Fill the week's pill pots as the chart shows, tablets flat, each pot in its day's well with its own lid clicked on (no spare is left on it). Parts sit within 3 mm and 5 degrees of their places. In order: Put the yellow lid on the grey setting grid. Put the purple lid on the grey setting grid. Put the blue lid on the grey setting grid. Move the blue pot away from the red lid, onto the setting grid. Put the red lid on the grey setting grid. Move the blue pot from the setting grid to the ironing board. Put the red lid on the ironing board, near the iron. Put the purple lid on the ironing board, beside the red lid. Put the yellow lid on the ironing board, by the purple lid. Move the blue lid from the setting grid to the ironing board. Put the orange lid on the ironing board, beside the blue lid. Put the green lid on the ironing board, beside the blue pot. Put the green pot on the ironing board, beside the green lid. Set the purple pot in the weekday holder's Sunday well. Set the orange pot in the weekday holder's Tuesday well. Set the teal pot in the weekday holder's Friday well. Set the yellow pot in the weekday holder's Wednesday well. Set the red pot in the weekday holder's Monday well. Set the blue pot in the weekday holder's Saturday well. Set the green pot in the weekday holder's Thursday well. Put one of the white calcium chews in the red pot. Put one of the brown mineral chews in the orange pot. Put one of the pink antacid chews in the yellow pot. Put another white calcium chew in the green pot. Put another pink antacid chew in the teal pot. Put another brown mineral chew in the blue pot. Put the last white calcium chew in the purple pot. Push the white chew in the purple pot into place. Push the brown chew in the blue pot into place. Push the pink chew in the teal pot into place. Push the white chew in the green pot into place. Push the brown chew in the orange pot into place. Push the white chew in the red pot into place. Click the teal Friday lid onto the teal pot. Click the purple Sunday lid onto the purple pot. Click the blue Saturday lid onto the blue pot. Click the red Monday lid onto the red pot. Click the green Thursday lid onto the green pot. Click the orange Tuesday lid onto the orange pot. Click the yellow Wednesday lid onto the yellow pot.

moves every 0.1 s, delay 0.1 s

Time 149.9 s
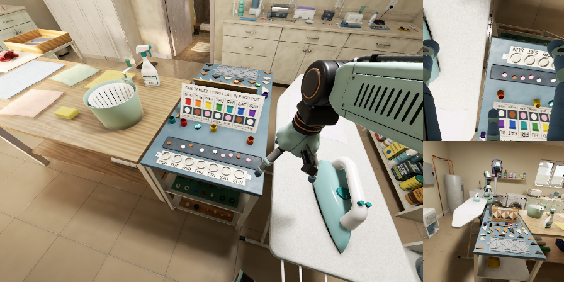C550 R554601311500600501420500559142t500418647i571541647m429541647e553514228

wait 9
R501498499t500501500i499500500m501500500
R505490496501499500500t500512500i490494500m510494500
R512482491503498500500
R525479481505496500500t500510499i491495499m509495499
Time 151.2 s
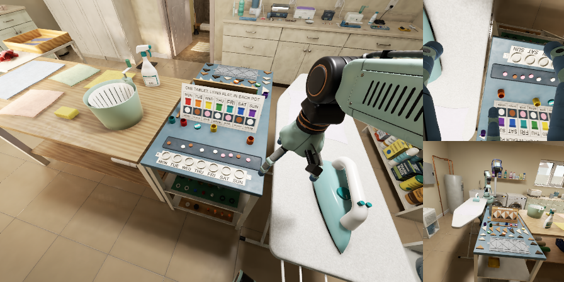C550 R557597309500600503419499558127t500428647i562536647m438536647e553512224

R537480472507494499500t500506499i491495499m509495499
R544484466509494499500t500505500i490494500m510494500
R547489463510493500500t500505500i496497500m504497500
R548493463510493500500t500506500i496498500m504498500
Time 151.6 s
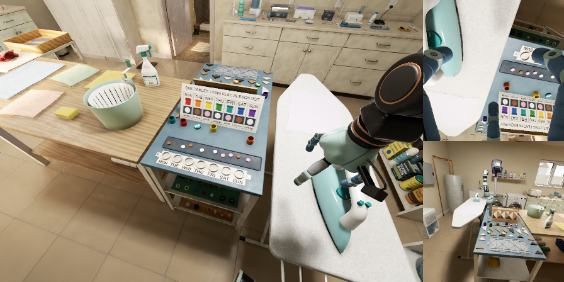C550 R575590296499599516413491549107t500436647i552530647m448530647e552508205

R549496463509493500500t500499500i495497500m505497500
R548500464509493500500t500509501i481489499m519489499
R545504466509493500500t500504500i499500500m501500500
R535507474506495499500i505503500m495503500
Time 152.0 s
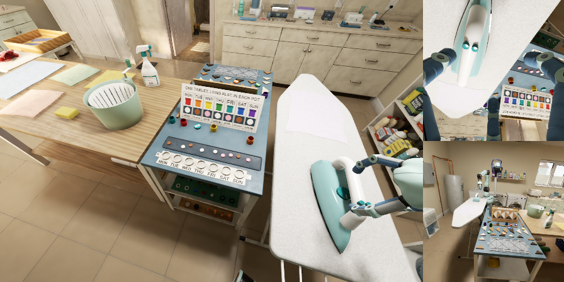C550 R596590280496595531409484537086t500443647i541524647m459524647e543507199

R524509482504497499500
R512506491
R504502497500500500500
hold
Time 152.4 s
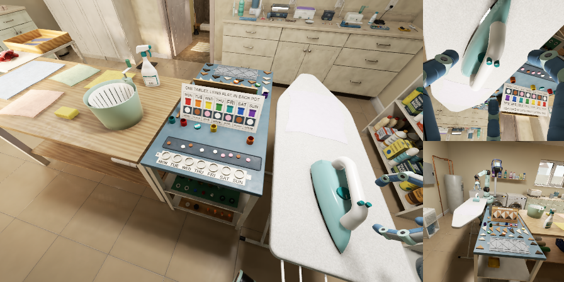C550 R602592276495594534408483534099t500442647i550529647m450529647e543507200

hold
B498498497
B491493490
R500500499 B481487479
B472481469
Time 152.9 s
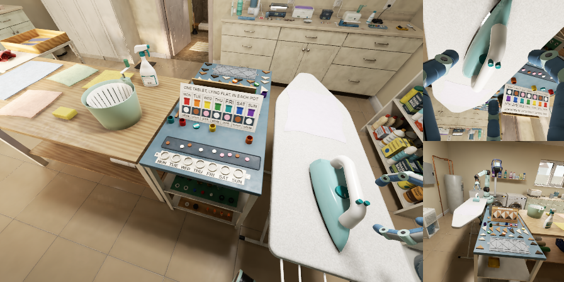C551 R602592275495594533408483534099t500442647i550529647m450529647e542507198

B464475461
B459472456
R500500499 B456470452
B454469450
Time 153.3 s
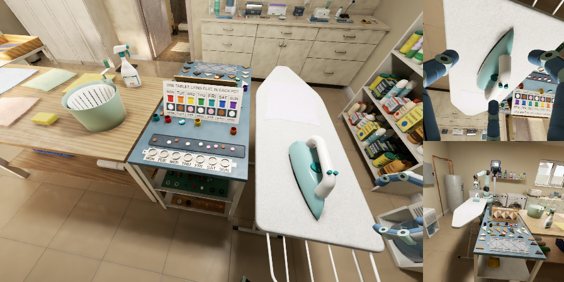C550 R602592276495594534408483534099t500442647i550529647m450529647e542507198

B455470451
B461474456
B467478463
B475482471
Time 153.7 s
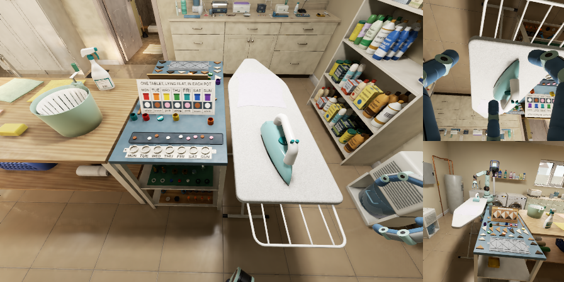C550 R602592276495594534408483534099t500442647i550529647m450529647e543507199

B484489482
B493495492
B502497496
B510494494
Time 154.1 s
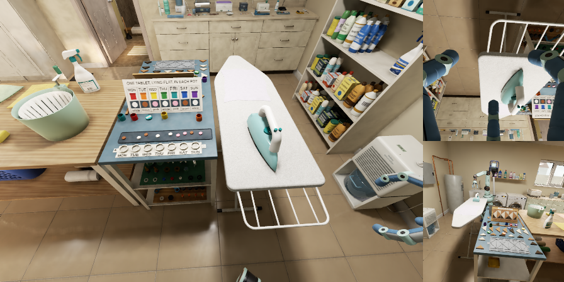C550 R602592276495594534408483534099t500442647i550529647m450529647e543507201

B517488489
B523482484
B528477479
B534472475
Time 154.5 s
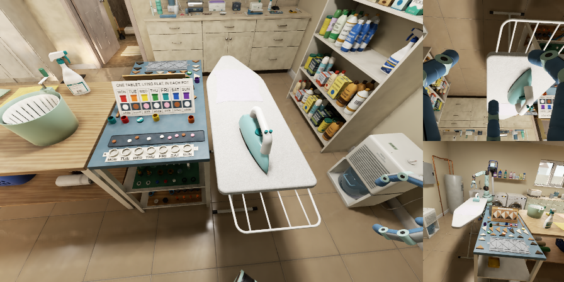C550 R602592276495594534408483534099t500442647i550529647m450529647e545507201

B538469473
B541467470
B543465468
B545463466
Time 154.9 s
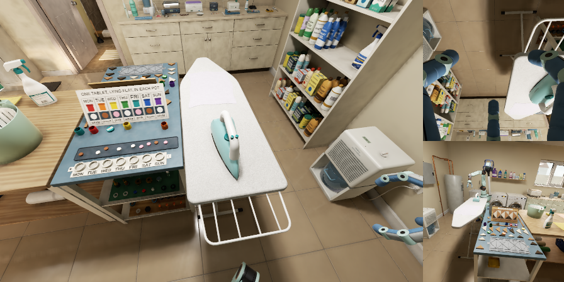C550 R602592276495594534408483534099t500442647i550529647m450529647e546507201

B545463467
B546463466
B544465468
B541467470
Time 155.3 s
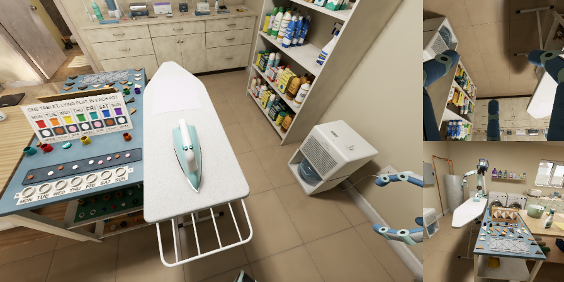C550 R602592276495594534408483534099t500442647i550529647m450529647e545507201

B538470472
B534474475
B528478479
B522482484
